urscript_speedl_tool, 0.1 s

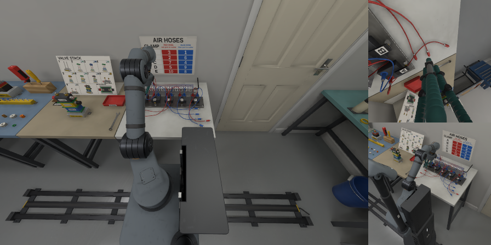R -297 565 626, -34 92 -19, 38 -5 -92, 21. Base. Head -89 52. Camera 1548, 0 79 61, 100 0 0

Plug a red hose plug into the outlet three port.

speedl(in_tool([0.004, 0.119, 0.162, -0.52, -0.79, 0.69]), a=5)
rq_move(212)
set_base([0.000, 0.000, 0.00])
set_head([0.00, 0.00])
